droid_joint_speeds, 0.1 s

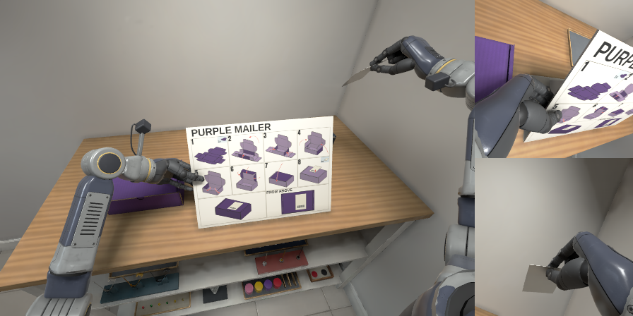R joints 64 70 -31 69 92 -50 -30, 624 -483 389, 79 26 -55, 57 -1 82, 0, tips 15 41 124, 17 51 125, 6 45 63, -10 43 56, -22 42 51. L joints 24 42 -35 90 61 -85 64, 526 19 141, -25 -86 -43, -86 0 50, 0, tips 16 -42 123, 22 -54 124, 4 -55 124, -12 -56 122, -28 -53 109. Torso joints 529. Base. Head -10 42. Camera 116 -16 577, 73 -13 -67, -17 -98 0

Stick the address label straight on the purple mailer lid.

[0.00, 0.00, 0.00, 0.01, 0.00, 0.00, 0.00, 1.00, 0.000, 0.000, 0.000, 0.000, 0.000, 0.000, 0.000, 0.000, 0.000, 0.000, 0.000, 0.000, 0.000, 0.000, 0.000, -0.28, 0.05, -0.09, -0.04, -0.16, 0.20, 0.25, 1.00, 0.000, 0.000, 0.000, 0.000, 0.000, 0.000, 0.000, 0.000, 0.000, 0.000, 0.000, 0.000, 0.000, 0.000, 0.000, 0.001, 0.000, 0.000, 0.00, 0.00, 0.00]
